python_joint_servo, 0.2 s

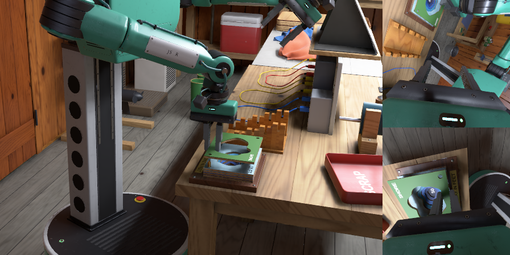R joints 98 42 -115 103 90 -69 -54, 578 -217 77, 2 -1 -100, -91 -40 -1, 17. L joints 91 27 -77 78 -48 96 13, 580 47 335, -49 -49 -72, -52 -50 69, 70. Torso joints 606. Base. Camera 1295 -1232 612, -57 74 -37, 78 62 4
right.servo_j([1.708, 0.730, -2.015, 1.800, 1.570, -1.201, -0.936])
right.gripper.move(0.017)
left.servo_j([1.595, 0.472, -1.336, 1.360, -0.837, 1.680, 0.229])
left.gripper.move(0.070)
torso.move(0.606)
base.move(0.000, 0.000, 0.000)

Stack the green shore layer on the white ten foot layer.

right.servo_j([1.688, 0.729, -2.015, 1.786, 1.568, -1.189, -0.947])
right.gripper.move(0.000)
